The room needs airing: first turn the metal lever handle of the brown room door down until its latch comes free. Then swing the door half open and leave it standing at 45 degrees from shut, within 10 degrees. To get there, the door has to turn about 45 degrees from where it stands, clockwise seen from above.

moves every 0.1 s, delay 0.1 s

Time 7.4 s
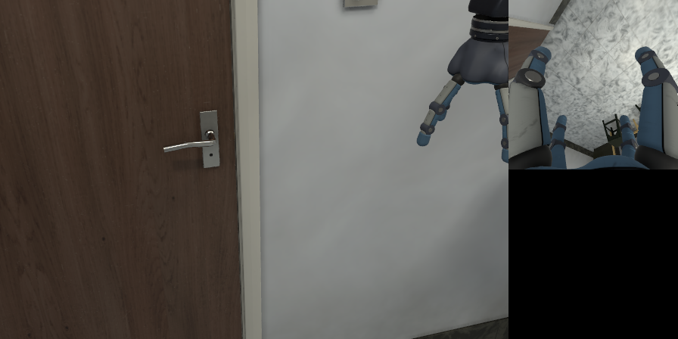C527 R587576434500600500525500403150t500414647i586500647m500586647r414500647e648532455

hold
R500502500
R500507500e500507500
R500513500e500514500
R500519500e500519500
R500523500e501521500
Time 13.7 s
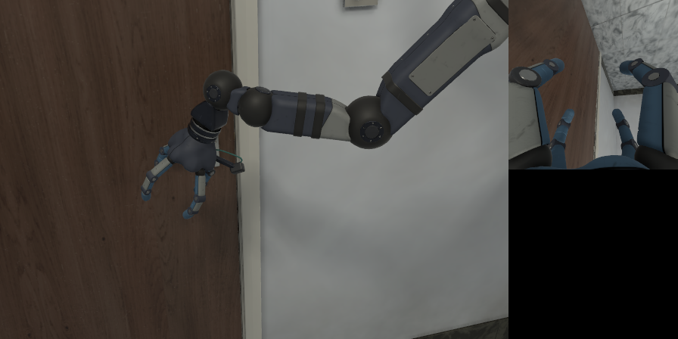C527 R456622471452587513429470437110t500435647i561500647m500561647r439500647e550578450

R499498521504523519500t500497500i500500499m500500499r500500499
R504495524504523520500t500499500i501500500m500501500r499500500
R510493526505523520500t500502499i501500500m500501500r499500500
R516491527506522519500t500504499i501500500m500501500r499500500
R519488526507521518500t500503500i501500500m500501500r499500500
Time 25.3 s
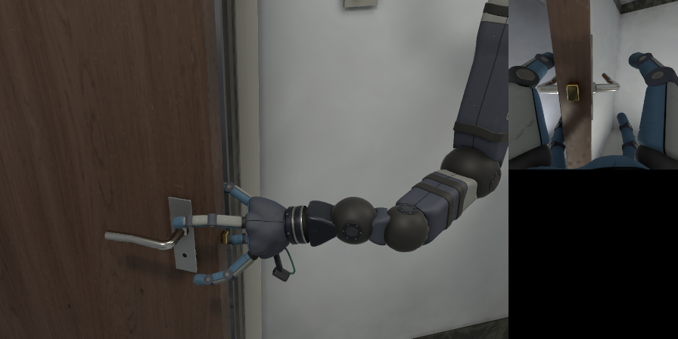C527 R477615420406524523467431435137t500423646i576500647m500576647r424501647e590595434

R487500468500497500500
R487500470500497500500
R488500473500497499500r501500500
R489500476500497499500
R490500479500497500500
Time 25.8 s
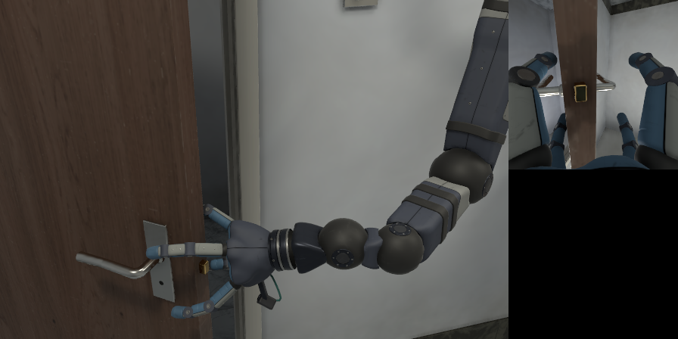C527 R470615403405524518471431433137t500423647i576500647m500576647r423500647e581591423

R491500481
R492500484500498500500
R492500486
R494500490500498499500
R495499490
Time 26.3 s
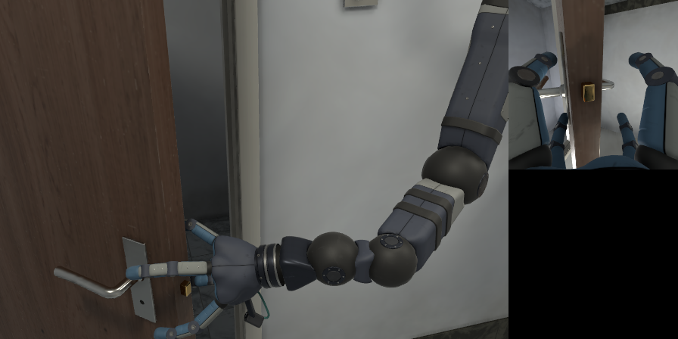C527 R465615393404524514473431432137t500423647i576500647m500576647r424500647e575586416

hold
R499500498
hold
hold
R511499494t500499500i502500500m500502500r498500500
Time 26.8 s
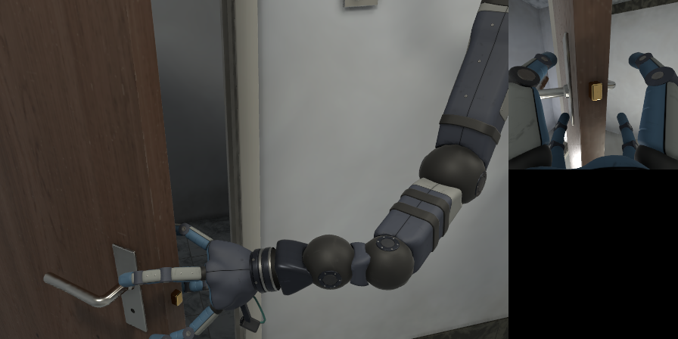C527 R464615390404524513474432432137t500423647i576500647m500576647r424500647e574585415

R523499488t500495500i506500500m500506500r494500500
R534498484t500492500i509500500m500509500r491500500
R538497485t500493500i507500500
R541495485500499501500
R542494487499498501500
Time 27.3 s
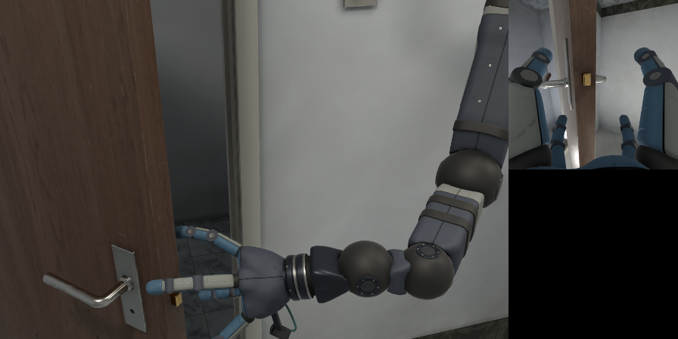C527 R477614384404525512474432432150t500415647i585500647m500585647r415500647e582587414

R539493491498495501500
R535493494498492502500
R530494496499492502500
R524494497499493502500
R512496498
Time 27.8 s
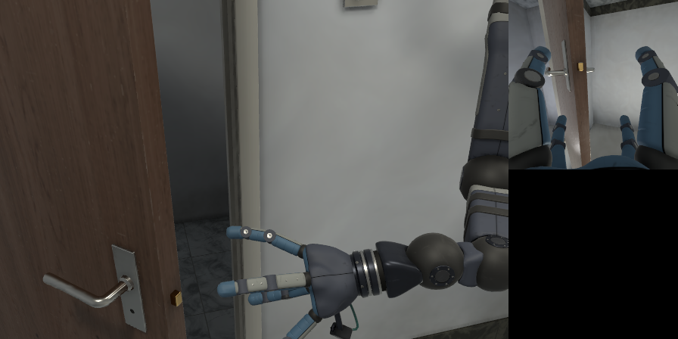C527 R497610379403523501483429431150t500414646i586500647m500586647r414500647e594593423

hold
hold
hold
hold
R500500500
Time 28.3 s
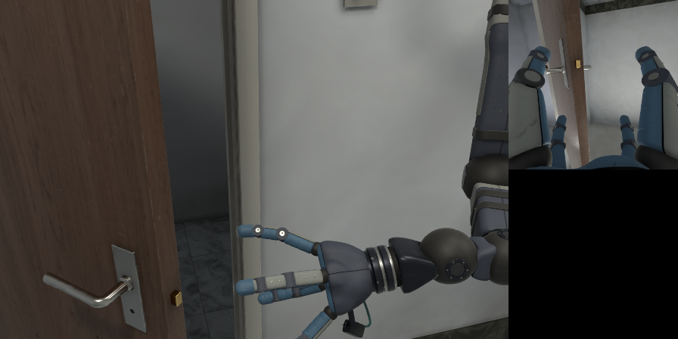C527 R501609378402522498486429431150t500414647i586500647m500586647r414500647e596594425

hold
hold
hold
hold
hold
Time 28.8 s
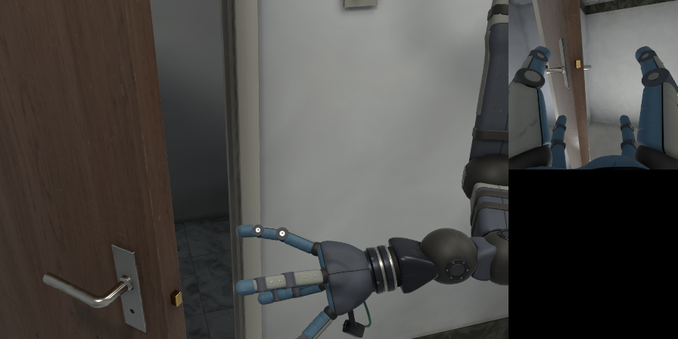C527 R501609378402522498486429431150t500414647i586500647m500586647r414500647e596594425

done
